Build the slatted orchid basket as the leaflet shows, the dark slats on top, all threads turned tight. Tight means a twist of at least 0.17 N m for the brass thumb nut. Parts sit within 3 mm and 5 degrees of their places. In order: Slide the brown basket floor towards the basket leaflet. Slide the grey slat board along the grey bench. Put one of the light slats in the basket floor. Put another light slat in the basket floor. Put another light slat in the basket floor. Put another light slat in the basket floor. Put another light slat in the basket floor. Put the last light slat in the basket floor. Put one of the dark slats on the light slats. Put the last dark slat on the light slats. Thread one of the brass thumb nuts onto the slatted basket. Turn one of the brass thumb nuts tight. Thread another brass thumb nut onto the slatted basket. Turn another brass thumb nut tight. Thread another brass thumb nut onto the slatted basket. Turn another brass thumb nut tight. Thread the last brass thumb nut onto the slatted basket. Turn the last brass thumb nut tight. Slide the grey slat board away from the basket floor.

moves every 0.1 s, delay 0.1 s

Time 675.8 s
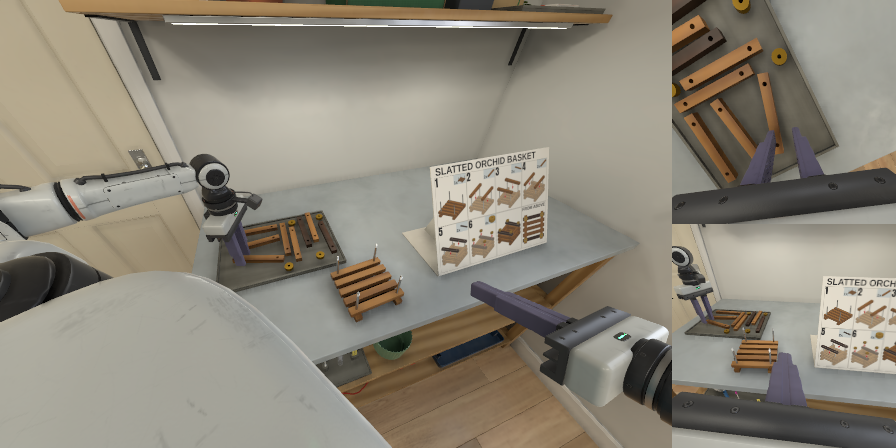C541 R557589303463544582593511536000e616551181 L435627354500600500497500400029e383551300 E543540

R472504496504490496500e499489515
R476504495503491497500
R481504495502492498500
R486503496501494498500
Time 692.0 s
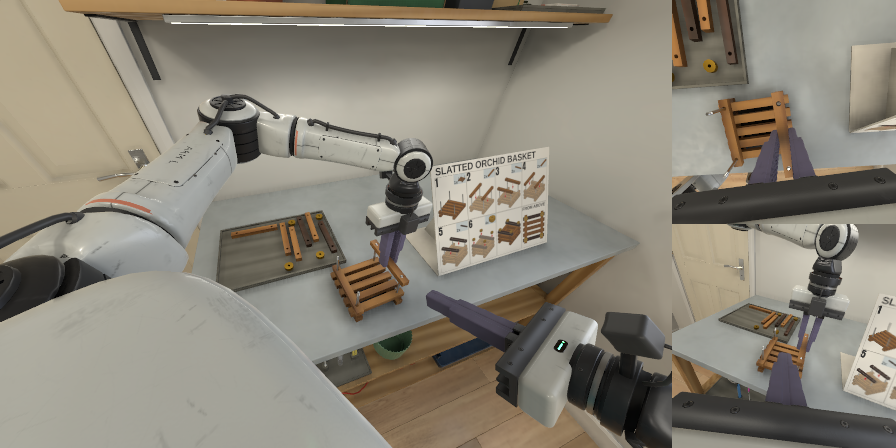C541 R540592300449542575583500556000e616544190 L533615340500600500592500538017e459535341 E543540

L500513500
L500526500e502509501
L500530500e504510501
L500525500e504508500
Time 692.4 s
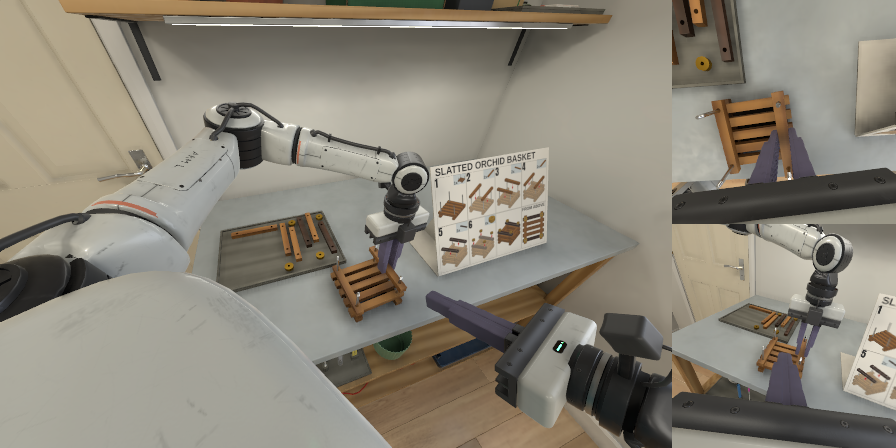C541 R540592300449542575583500556000e616544190 L533623340499600500593501538017e460538341 E543540

L499516500e502506500
L500506501500500500513
hold
R500501500
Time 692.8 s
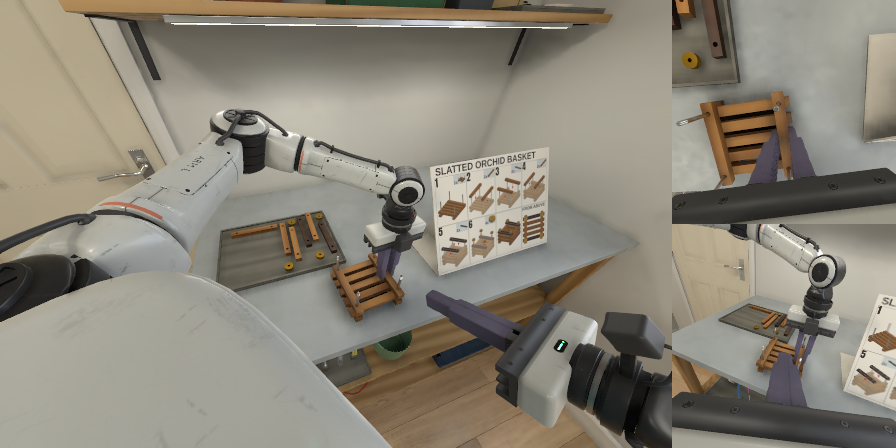C541 R540592300449542575583500556000e616544190 L533628340500600500593501538017e461540341 E543540

hold
hold
hold
L500487499
L498474500
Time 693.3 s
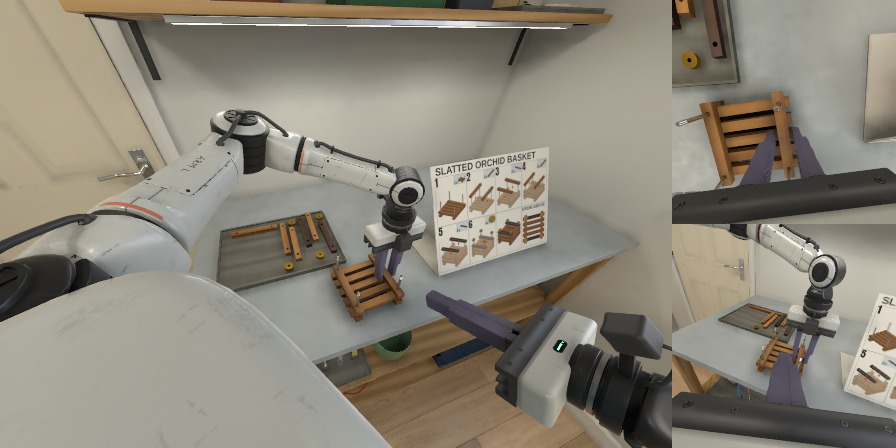C541 R540592300449542575583500556000e616544190 L533628340499600500593501538030e461540341 E543540

L491462504501504500500
L481457509500509500500
L468463516500515500500
L456474521500521500500e457493497
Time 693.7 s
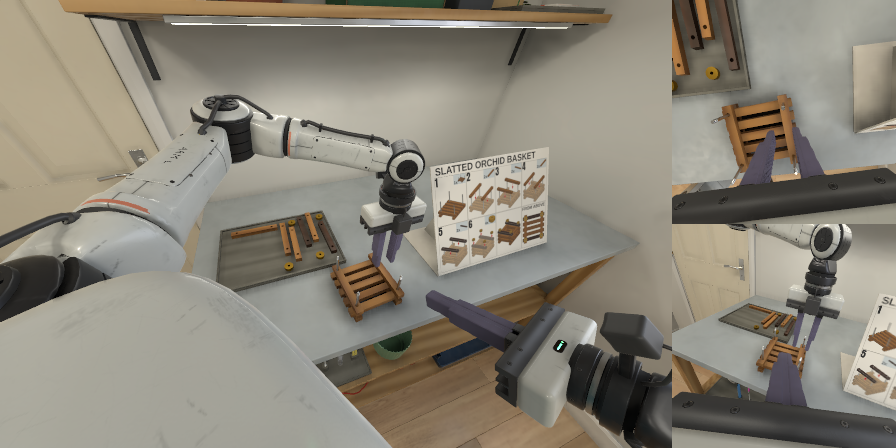C541 R540592300449542575583500556000e616544190 L528613342500600500595500532030e454534341 E543540

L449486524500524500500e452498494
L445494525500526501500e451503491
L444499526500527501500
L445500526500527501500
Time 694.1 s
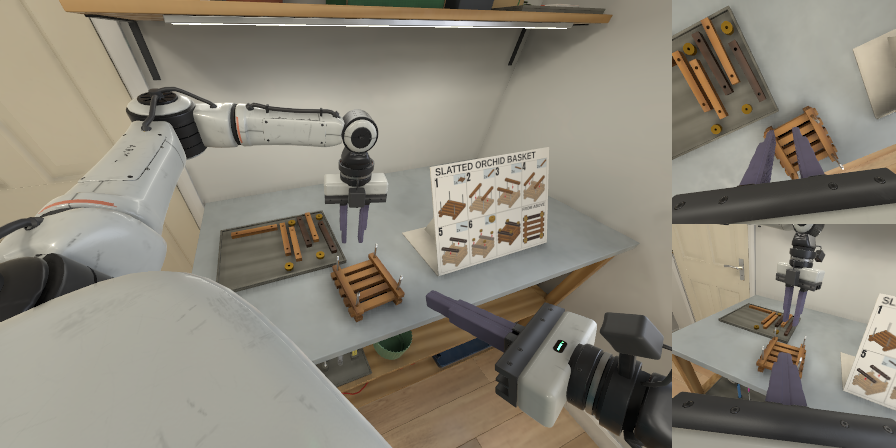C541 R540592300449542575583500556000e616544190 L507605352501600501600499498030e433533339 E543540

L445500527500526501500
L444500527500526501500
L444501526500527501500
L444500526500527501500
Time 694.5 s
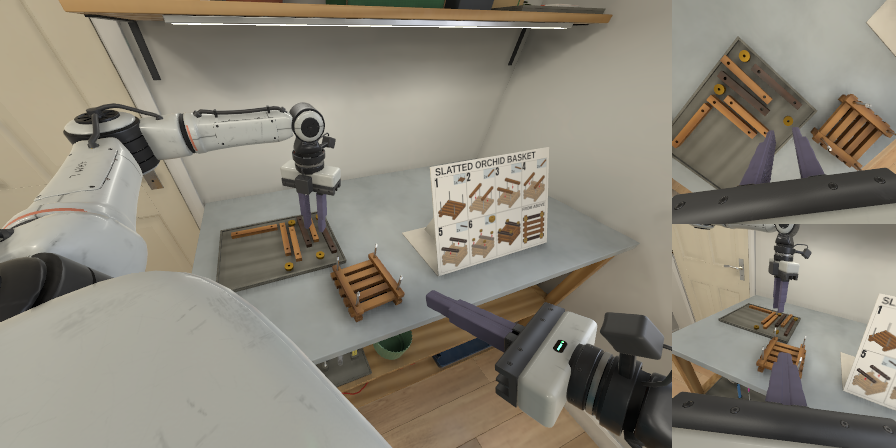C541 R540592300449542575583500556000e616544190 L483605364501600500591499459030e415538332 E543540

L445500526500527501500
L445500526501527501500
L445501527501527501500
L446503526500526501500
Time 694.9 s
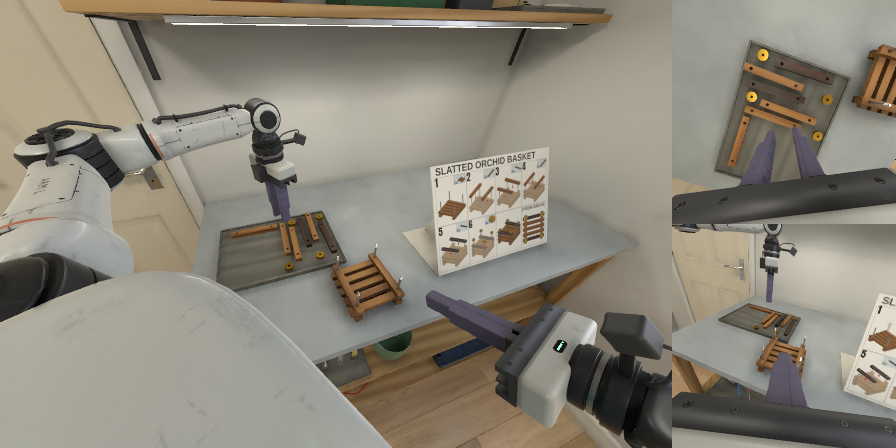C541 R540592300449542575583500556000e616544190 L459605375500600500568500426030e403542325 E543540

L450512524500524500500
L457523521501521500500
L470535515501515501500
L483540509501510501500
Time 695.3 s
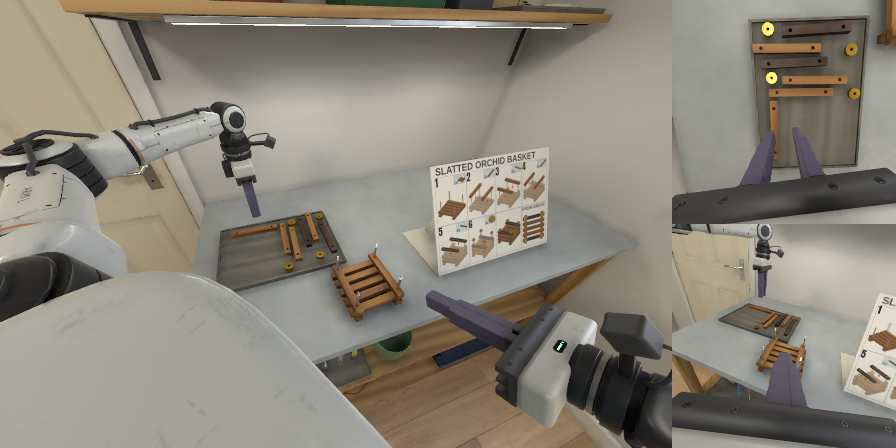C541 R540592300449542575583500556000e616544190 L437611386501600499538499407030e399544321 E543540

L492535504
L497525502
L500513500
L501505500
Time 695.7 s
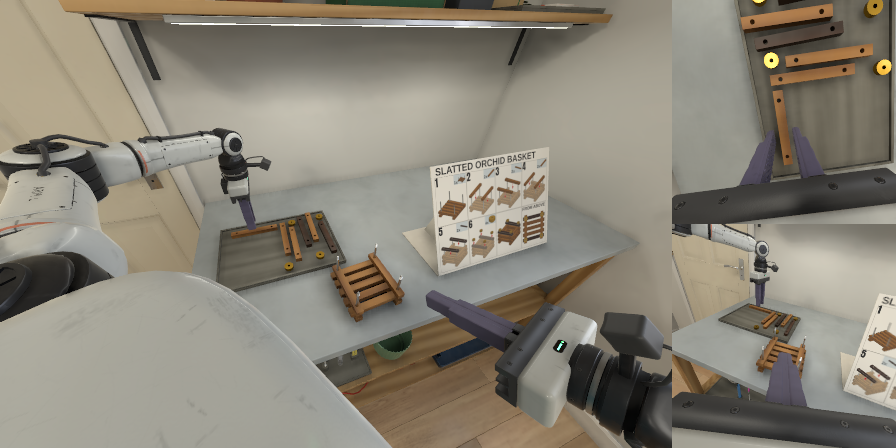C541 R540592300449542575583500556000e616544190 L432625388500600500530500404030e400545322 E543540

hold
hold
hold
L500506500500501500500
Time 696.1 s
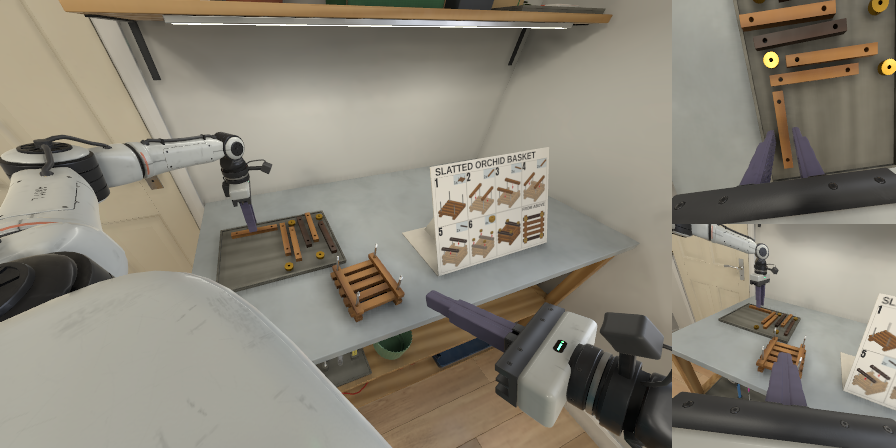C541 R540592300449542575583500556000e616544190 L432627388500600500530500405030e400545322 E543540

L500512500
L500514500
L500511501
L501507500
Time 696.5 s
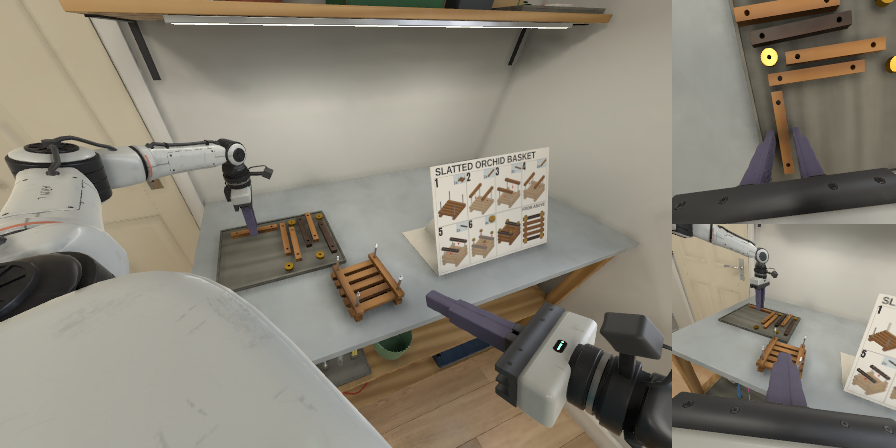C541 R540592300449542575583500556000e616544190 L432631388500600500529500404030e401545323 E543540

L501503500
L500501500
hold
hold
L500500500500500500470
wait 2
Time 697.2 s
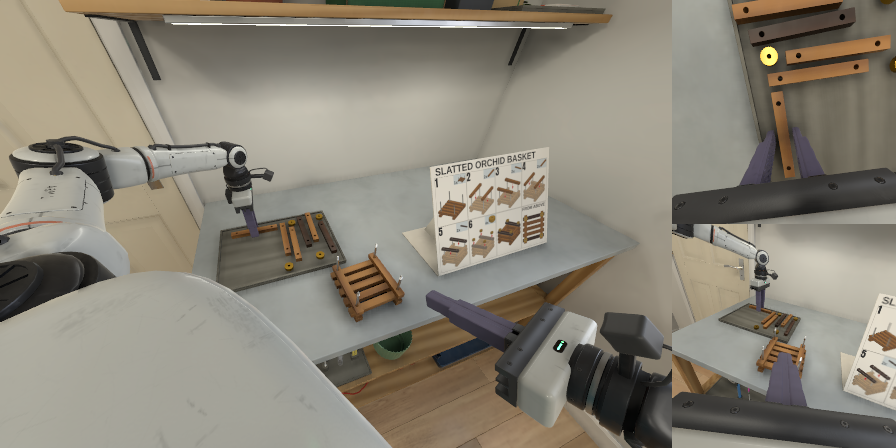C541 R540592300449542575583500556000e616544190 L432633389500600500529500404030e401546323 E543540

hold
hold
hold
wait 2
L500488500
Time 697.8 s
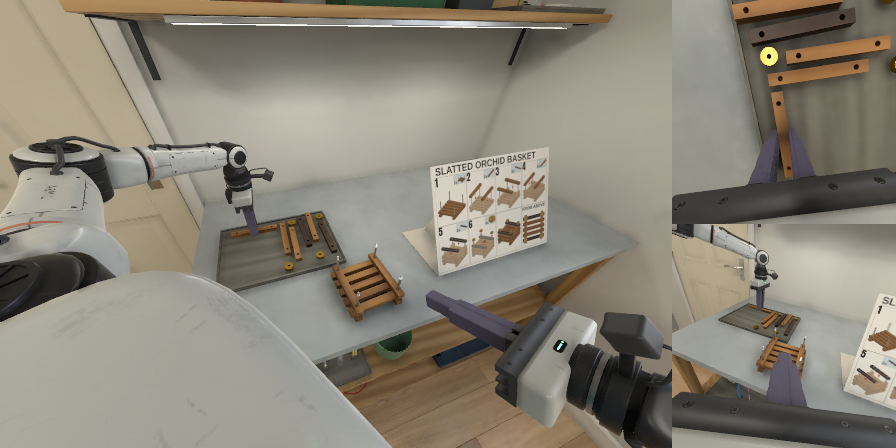C541 R540592300449542575583500556000e616544190 L432633389500600500529500404017e401546323 E543540

L501474499
L507461496
L515455492
L528458486500499500500
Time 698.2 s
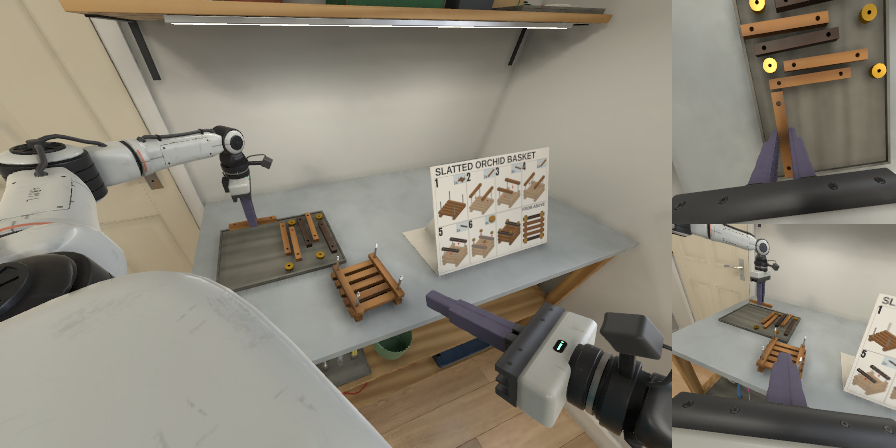C541 R540592300449542575583500556000e616544190 L435620387500600501529501404017e399545321 E543540

L539466481
L547477477499498500500
L551486475
L553493474499498500500
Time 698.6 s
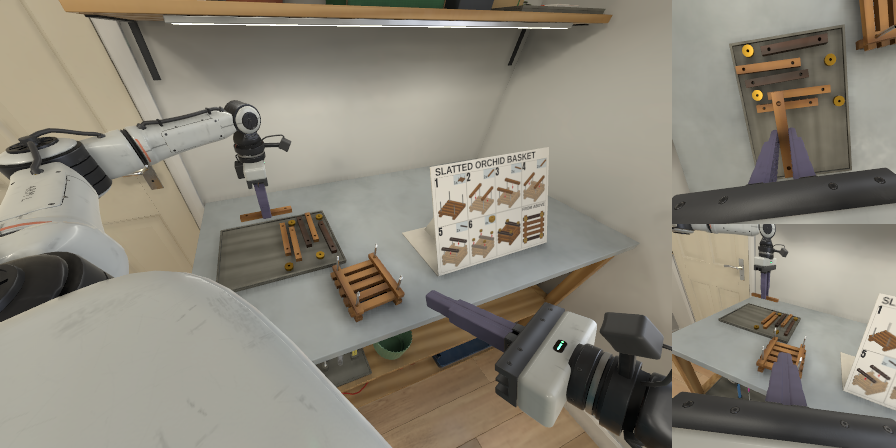C541 R540592300449542575583500556000e616544190 L452607379500600501531501405017e400544322 E543540

L555497473
L556500473499498499500e524493516
L555501473e525491516
L555500473500498499500
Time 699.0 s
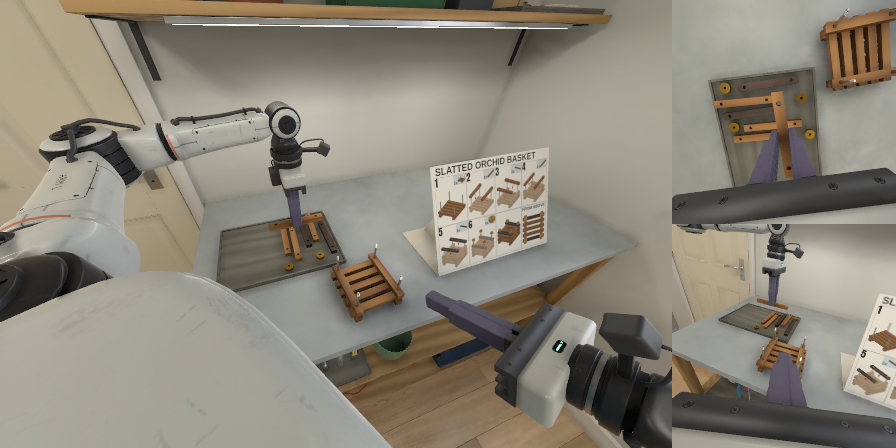C541 R540592300449542575583500556000e616544190 L476606367499600500534501406017e409542329 E543540

L555500472500498500500
L555500473500498500500
L554500473499498499500
L547500477e537493511
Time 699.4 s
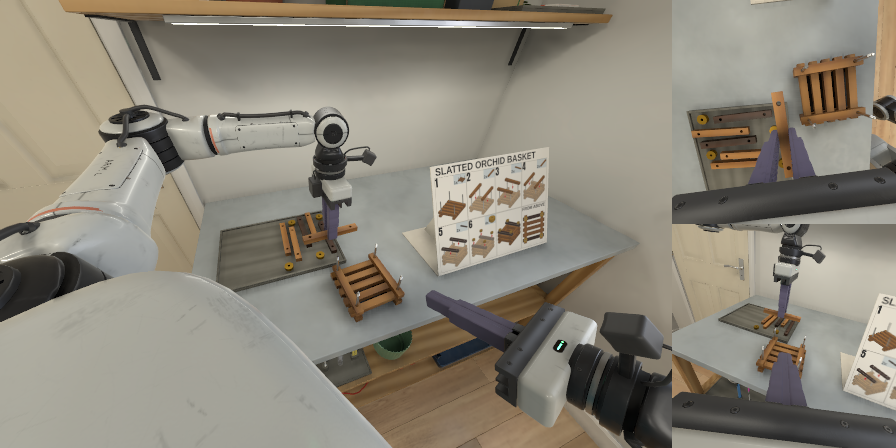C541 R540592300450542575583500556000e616544190 L500606354499600501536501407017e425539337 E543540

L538502481500499499500
L524507488
L511512494
L504510499
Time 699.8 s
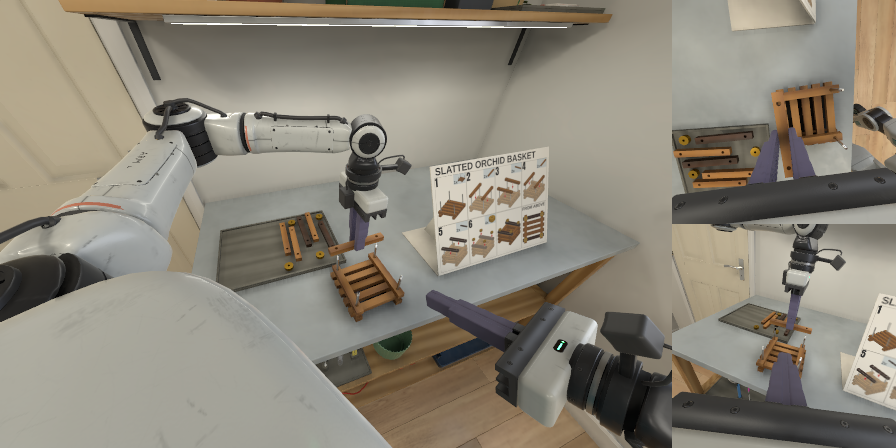C541 R540592300449542575583500556000e616544190 L514608347500600501537501407017e439537340 E543540

hold
hold
hold
L499501501500499500500
L499502502
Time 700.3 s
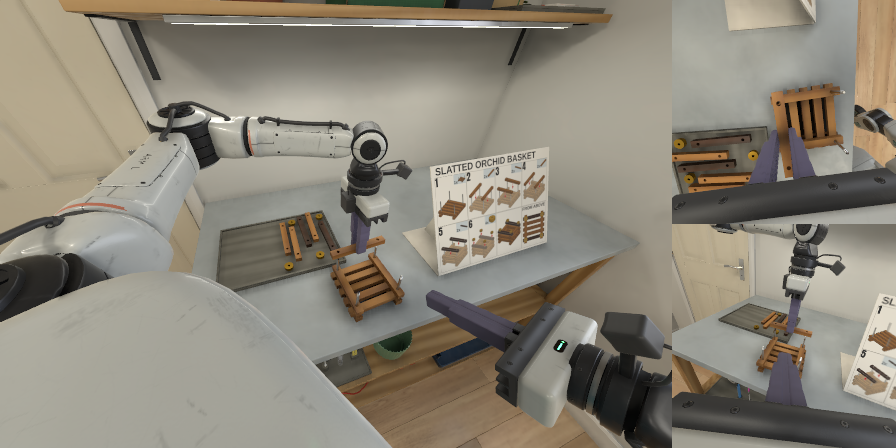C541 R540592300449542575583500556000e616544190 L514610347500600500538500407017e440538341 E543540

L499505501
L500506500
L500507500
L500507500
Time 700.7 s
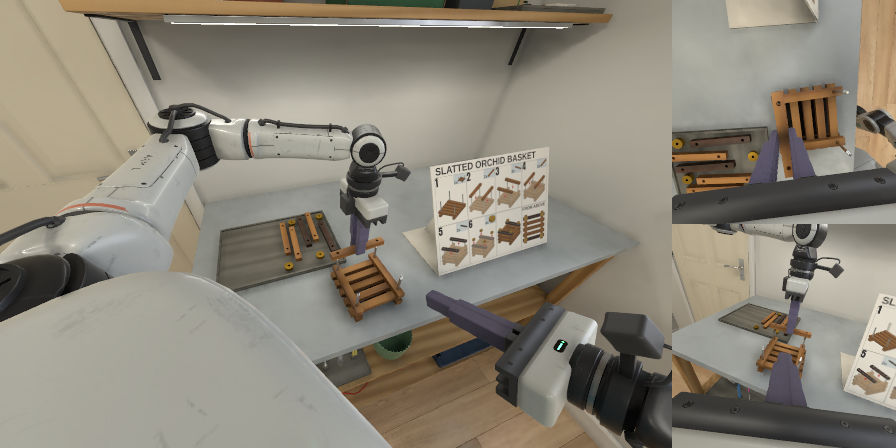C541 R540592300449542575583500556000e616544190 L514611347500600500538500408017e439539341 E543540

L500507500
L500506500
hold
L500501500
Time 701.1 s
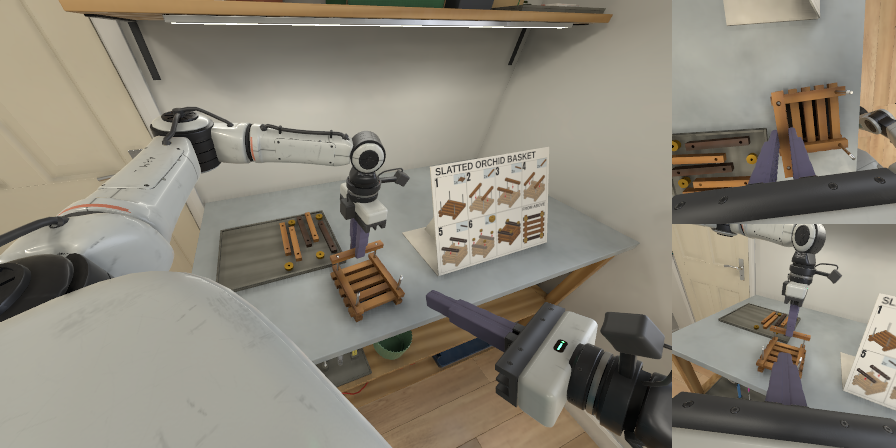C541 R540592300449542575583500556000e616544190 L514614347500600500538500408017e440540341 E543540

hold
hold
L500510500
L500520500
L500522500
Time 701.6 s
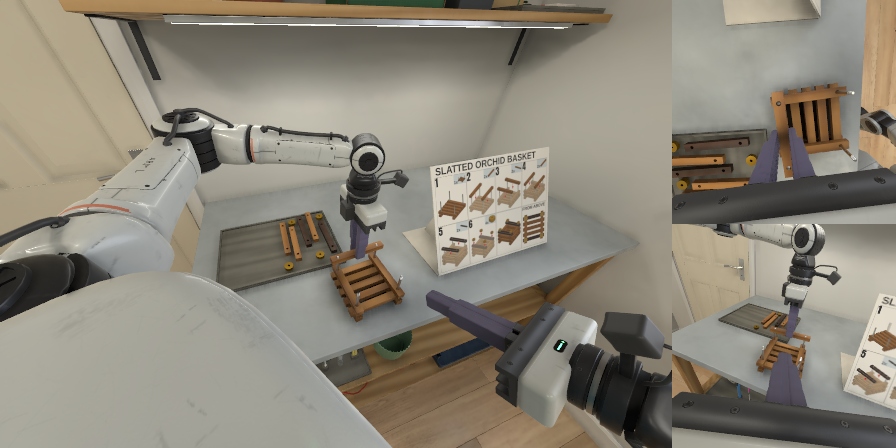C541 R540592300449542575583500556000e616544190 L514616347500600500538500408017e440541341 E543540

L500518500
L500511500
L500504500500500500513
L500501500
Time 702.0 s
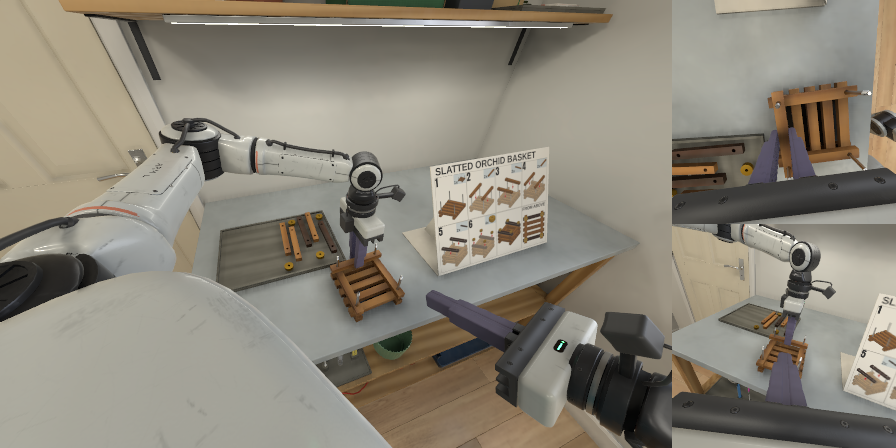C541 R540592300449542575583500556000e616544190 L514624347500600500538500408017e440544341 E543540

hold
hold
hold
hold
L500488500
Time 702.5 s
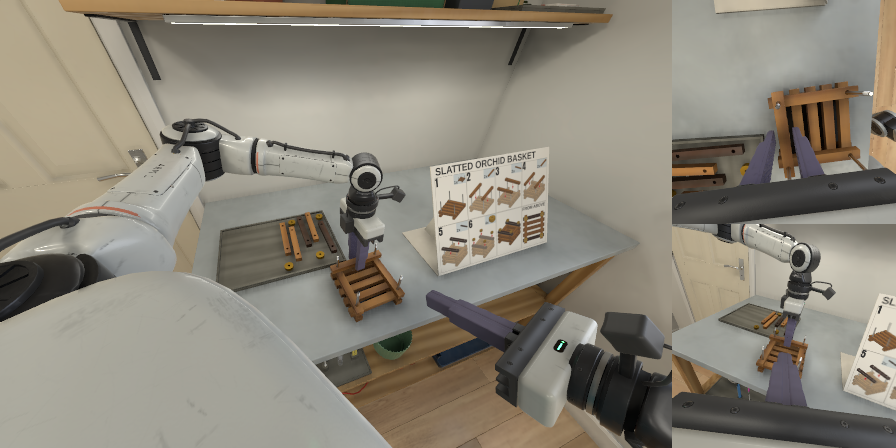C541 R540592300449542575583500556000e616544190 L514624347500600500538500408030e441544341 E543540

L499475500500502500500
L493465502500509500500e491486498
L484461505500518500500e484485496
L472469509500530500500e473491493
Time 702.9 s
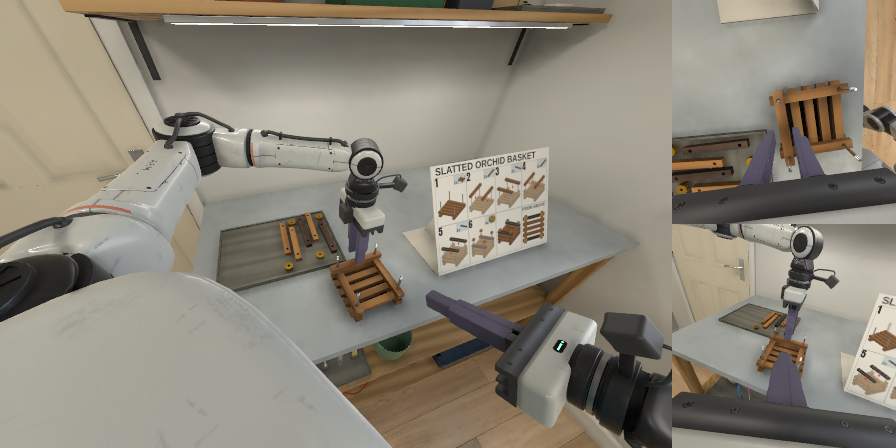C541 R540592300449542575583500556000e616544190 L513615348500600500533500406030e438541341 E543540

L462482510500542501500e465498490
L458492512500549501500
L456498513499551501500
L455501513499551500500
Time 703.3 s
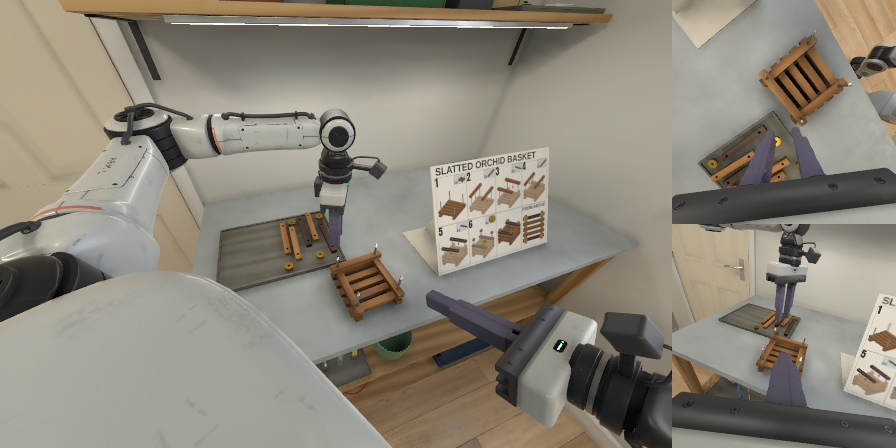C541 R540592300449542575583500556000e616544190 L498605352500600501476501403030e424539337 E543540

L456503513500551500500
L460513512501547501500
L467524510500540501500
L477535507500528500500
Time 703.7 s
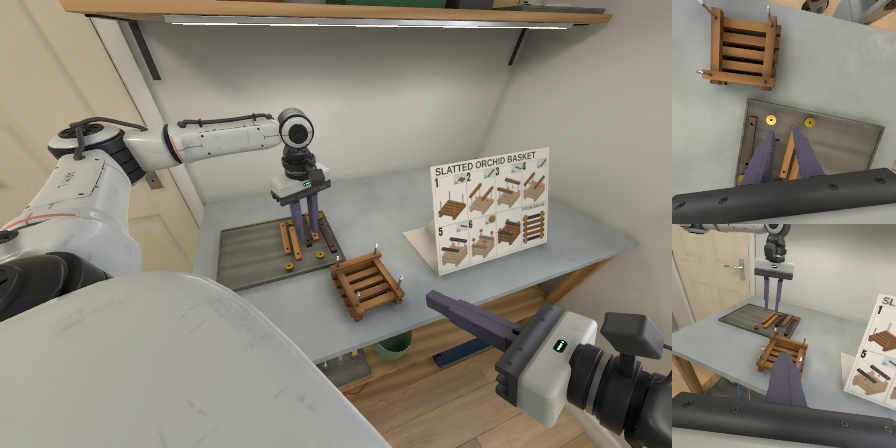C541 R540592300449542575583500556000e616544190 L479608358500600500417500445030e410542329 E543540

L486541505500516500500
L494535501500507500500
L499524500501503500500
L500512500
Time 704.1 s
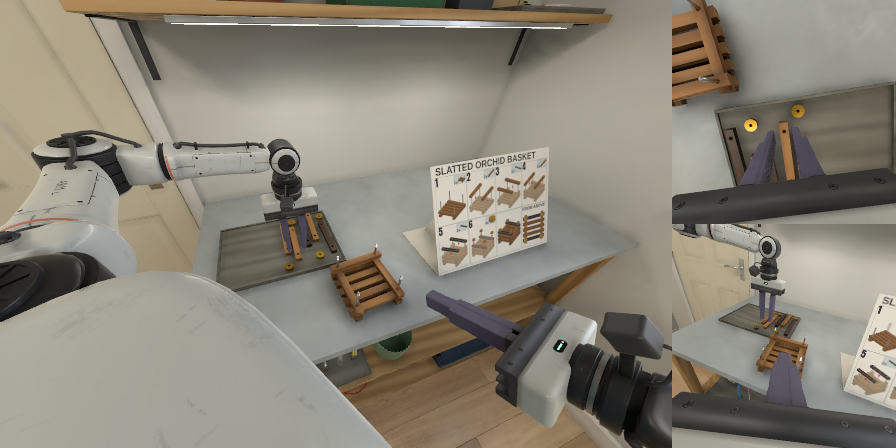C541 R540592300449542575583500556000e616544190 L472623360500600499404500471030e406545327 E543540

L500504500
hold
hold
hold
L500506501
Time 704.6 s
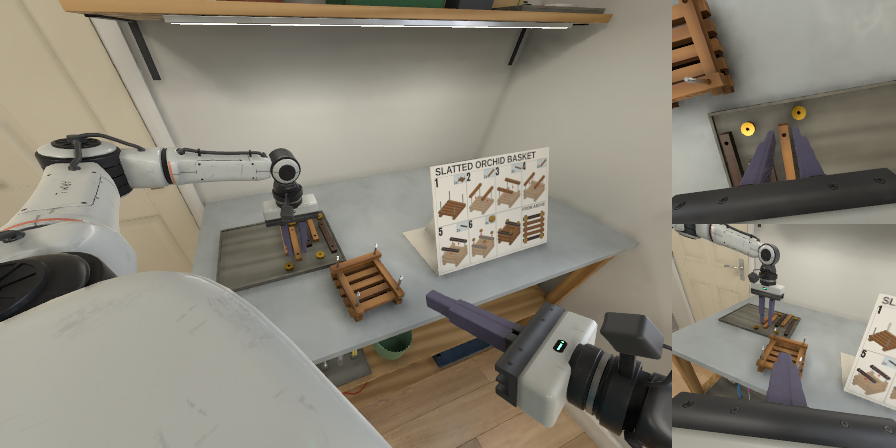C541 R540592300449542575583500556000e616544190 L472627360500600500404500472030e406545327 E543540

L500512501
L500514500
L500511500
L500507501
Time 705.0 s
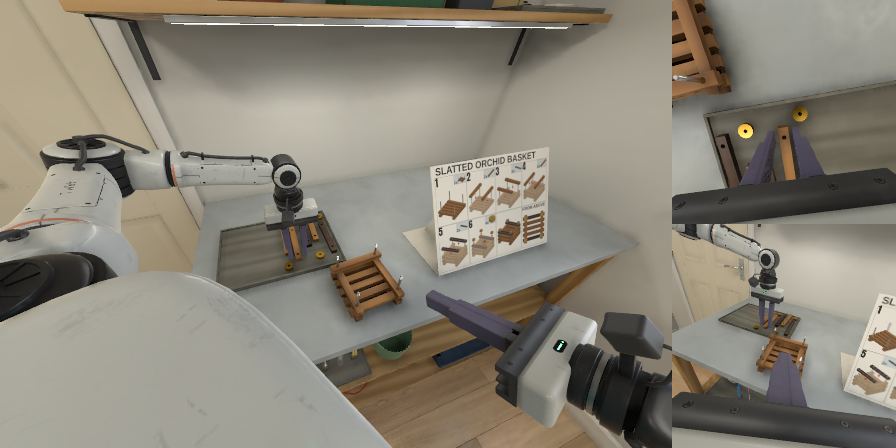C541 R540592300449542575583500556000e616544190 L472631360500600500404500472030e407546327 E543540

hold
L500501500
L500500500500500500470
hold
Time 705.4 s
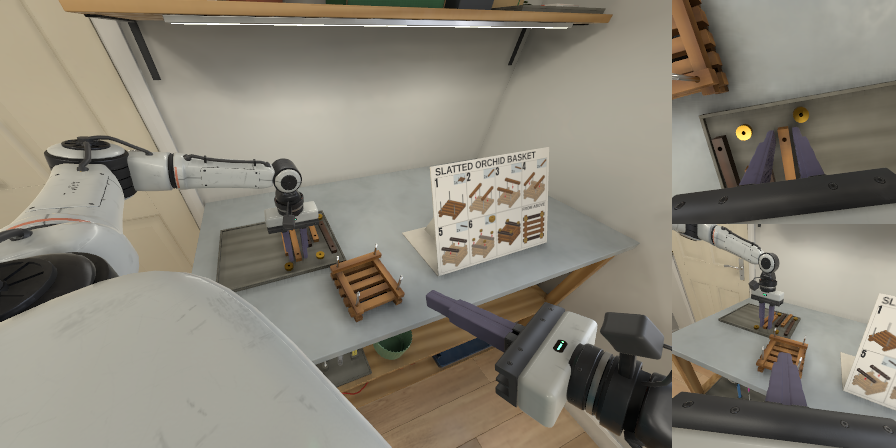C541 R540592300449542575583500556000e616544190 L472633360500600500404500472030e407546328 E543540

hold
hold
hold
hold
L500488500
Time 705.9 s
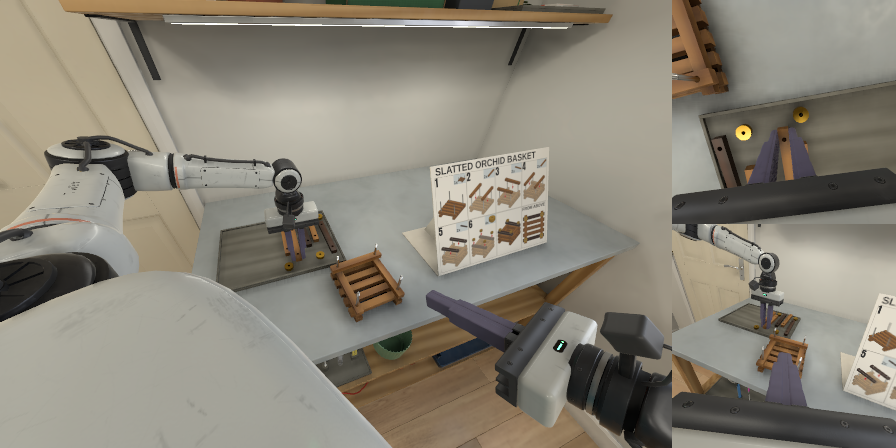C541 R540592300449542575583500556000e616544190 L472633360500600500404500472018e407546328 E543540

L501474499500499500500
L506461496500495500500
L514454493500490500500
L525457488499482501500
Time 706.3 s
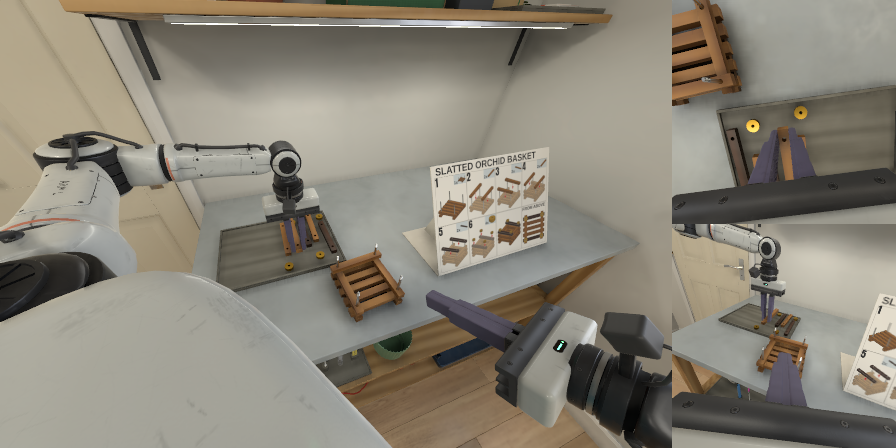C541 R540592300449542575583500556000e616544190 L474620359501600501406501467018e406545327 E543540

Re501500500 L537465482499474501500e525487516
L546476478500468500500e534486519
L552486476500464500500e540488520
L554495474499461500500e544491519
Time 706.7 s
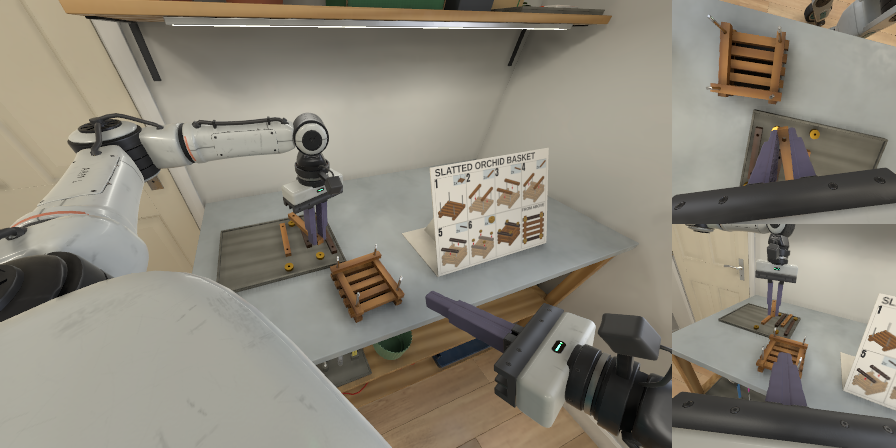C541 R540592300449542575583500556000e616544190 L491607351500600501427500432018e416541333 E543540

L555498474500460499500
L555500473500460499500
L555501473500460499500
L554501474500460500500e555492505
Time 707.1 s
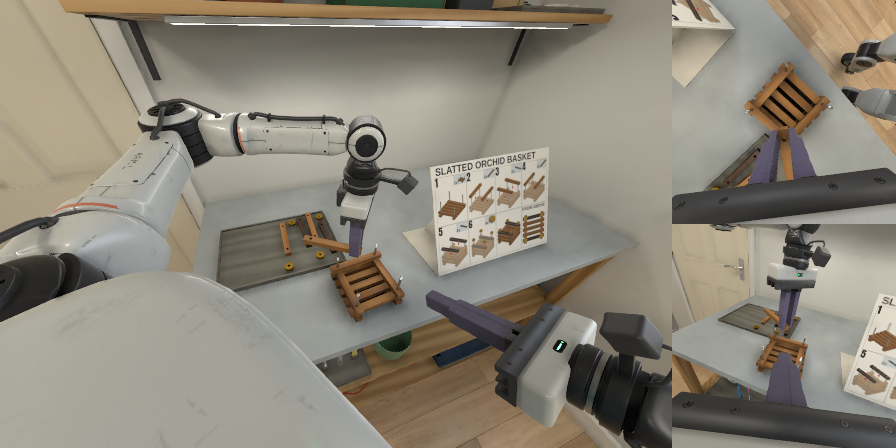C541 R540592300450542575583500556000e616544190 L515606339499600500478500402018e437537340 E543540

L551500476500462500500
L543500480500469499500
L532502484500477499500
L519508491500485499500
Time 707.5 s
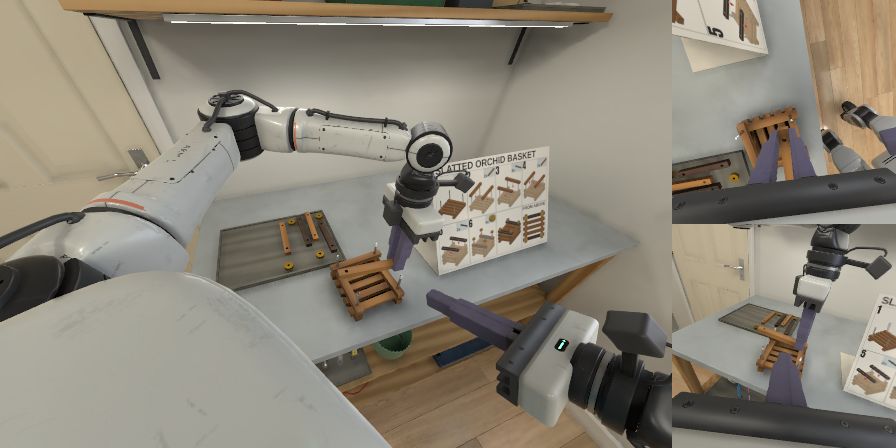C541 R540591300449542575583500556000e616543190 L535605329499600500528500404018e460534341 E543540

L509512496500492499500
L503510499
L500504500
hold
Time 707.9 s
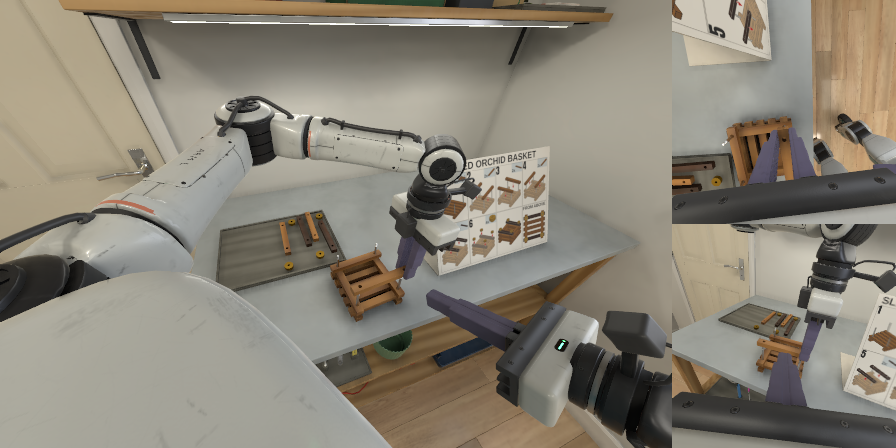C541 R540591300449542575583500556000e616543190 L539609327500600500538500408018e465536340 E543540

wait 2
L499501500
L499502499
L499504499
L500506500
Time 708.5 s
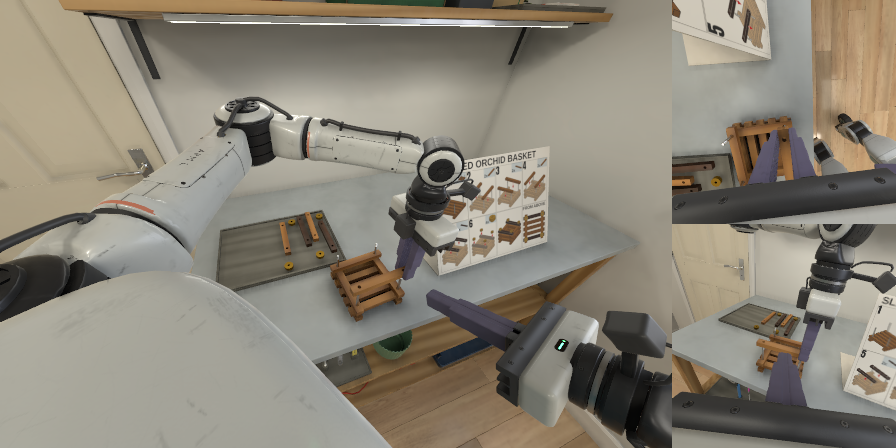C541 R540591300449542575583500556000e616543190 L539610327500600500538500408018e465536340 E543540

L500507500
L500507500
L500507500
L500506500
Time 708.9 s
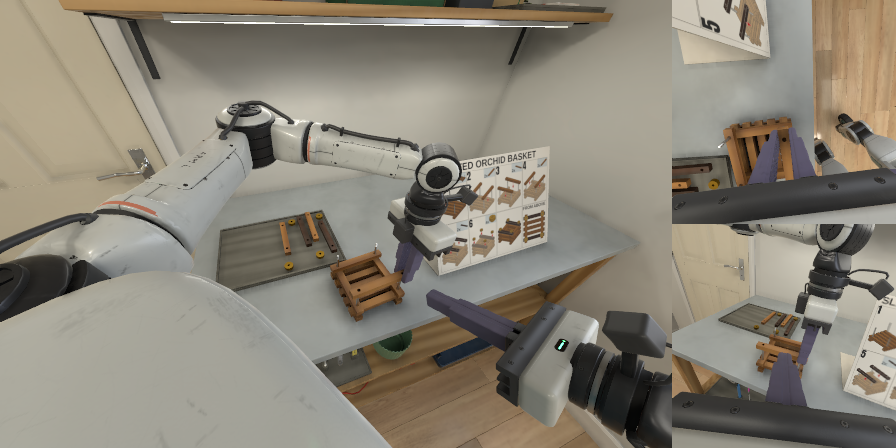C541 R540591300449542575583500556000e616543190 L539613327500600500538500408018e465537340 E543540

L500504500
hold
L500500500
hold
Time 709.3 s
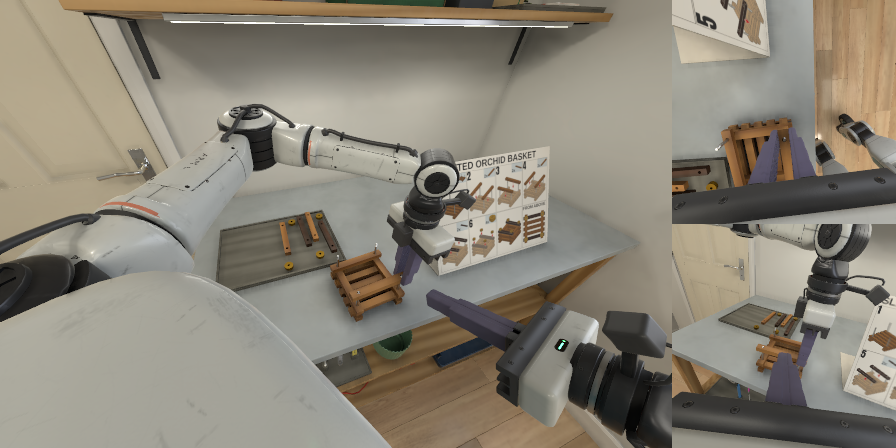C541 R540591300449542575583500556000e616543190 L539614327500600500538500408018e465538340 E543540

L500501500
L500510500
L500519500
L500521500
L500518500e502505500
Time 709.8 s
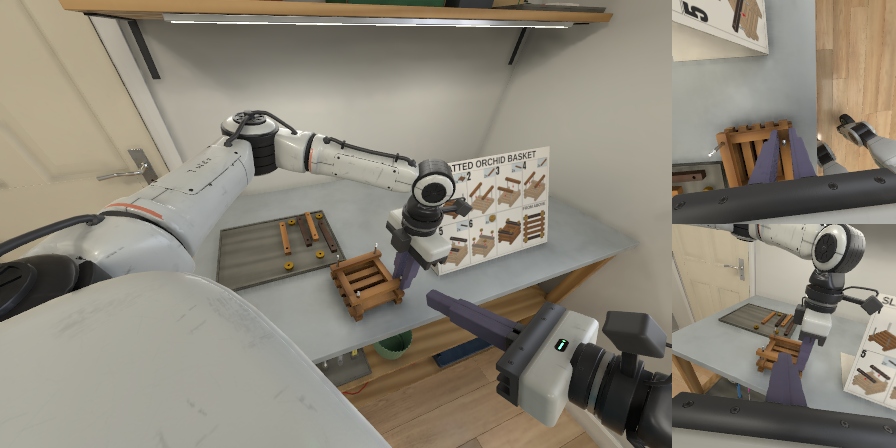C541 R540591300449542575583500556000e616543190 L539620327500600500538500408018e466540340 E543540

L500511500
L500504500500500500513
L500501500
hold
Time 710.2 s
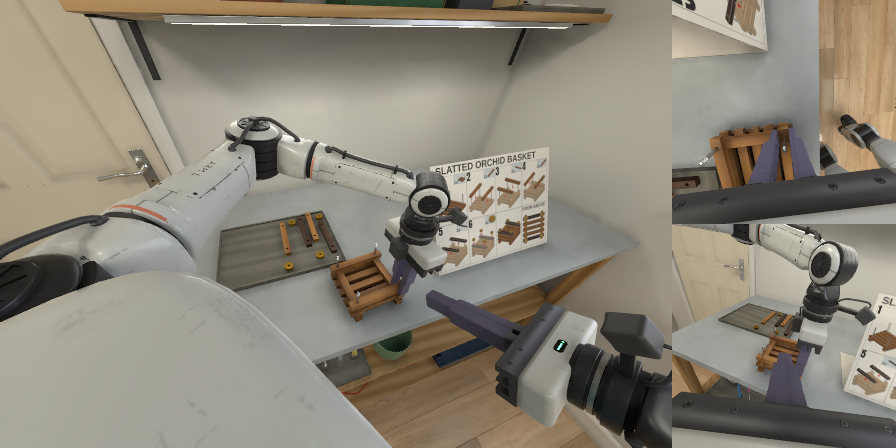C541 R540592300449542575583500556000e616544190 L539624327500600500538500408018e466542340 E543540

hold
hold
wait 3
L500489500
L500477500
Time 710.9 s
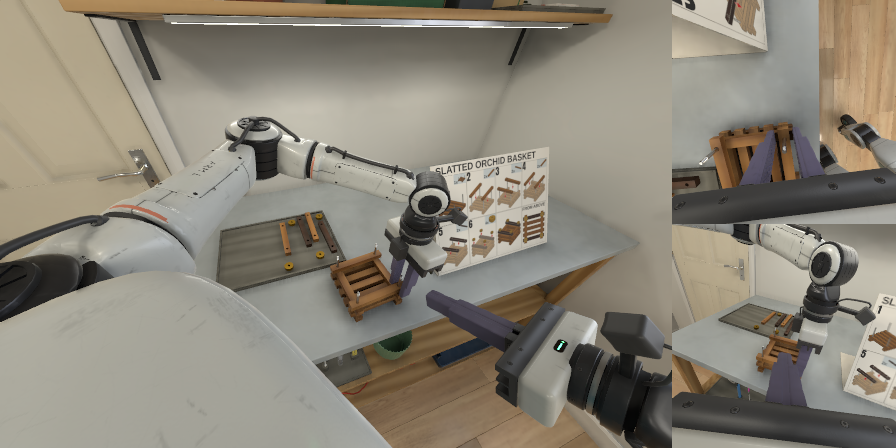C541 R540592300449542575583500556000e616544190 L539624327500600500538500408031e466542340 E543540

L498466502500499500500
L493462504500496500500
L481468512500490500500
L469480521500484500500e465490502
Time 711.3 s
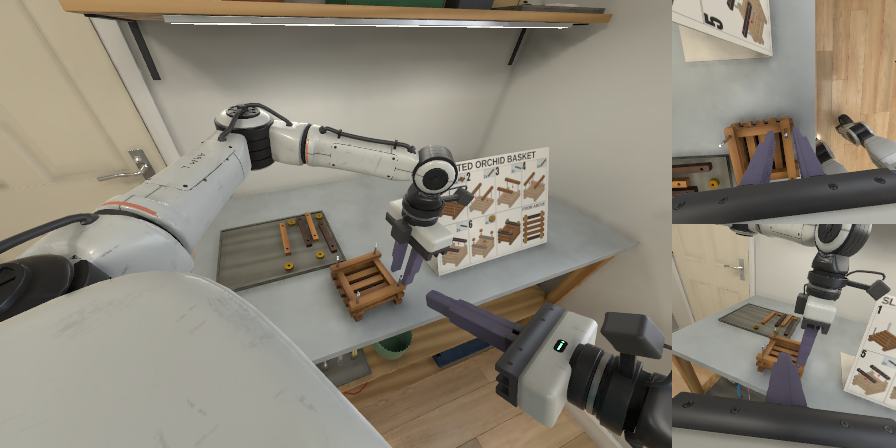C541 R540592300449542575583500556000e616544190 L537611328500600500541500409031e463537341 E543540

L459491527500478500500e457496501
L453497530500475501500e454501499
L451500532500474501500e453504496
L451501532500474500500e453502492
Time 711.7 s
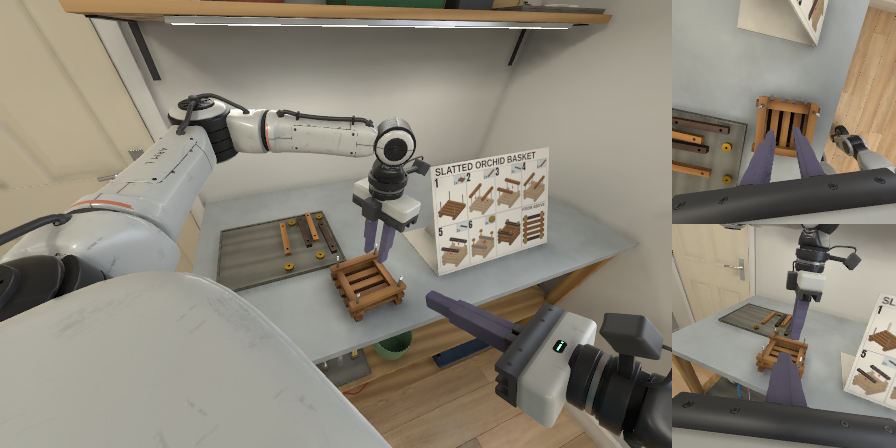C541 R540592300449542575583500556000e616544190 L521606339500600500566500425031e446536341 E543540

L451501532500475500500
L451500532500475501500
L451499532500474501500
L451500532500474501500
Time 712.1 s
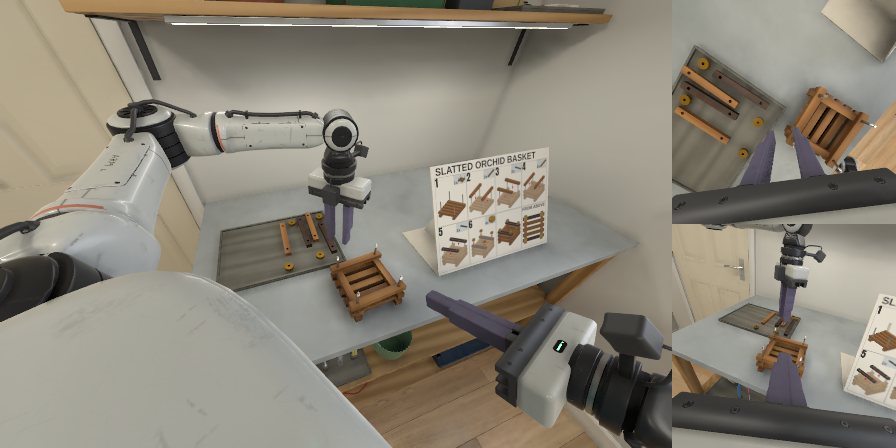C541 R540592300449542575583500556000e616544190 L499606353500600500590500456031e426538337 E543540

L451500532500474501500
L451500532500474501500
L453500531501475500500
L456503529501477500500
